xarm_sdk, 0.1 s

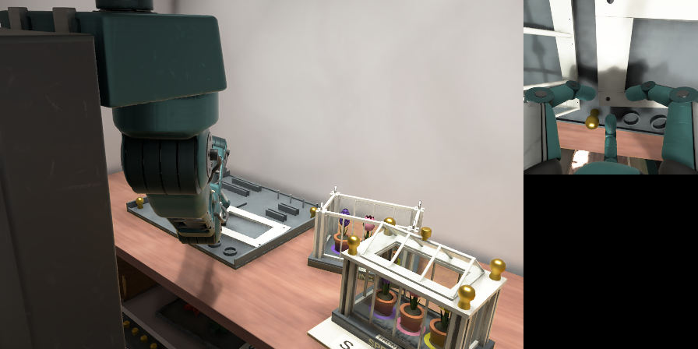R 507 390 32, 0 4 -100, -41 -91 -3, 48, tips 0 -33 137, 28 16 136, -28 16 136. Base. Camera -274 -434 573, 74 58 -34, 62 -78 2
arm.set_servo_cartesian([507.0, 390.4, 31.5, -178.0, 0.9, -24.2])
arm.set_gripper_position(277)
arm.move_thumb(0.0, -32.6, 136.7)
arm.move_index(27.9, 16.1, 136.0)
arm.move_middle(-28.1, 16.2, 136.4)
base.move(0.0, 0.0, 0.0)

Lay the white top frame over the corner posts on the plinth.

arm.set_servo_cartesian([506.9, 389.7, 18.0, -178.0, 0.9, -24.2])
arm.move_thumb(0.0, -32.3, 137.5)
arm.move_index(27.8, 16.1, 136.2)
arm.move_middle(-27.6, 16.5, 136.6)
base.move(0.1, 0.0, 0.0)
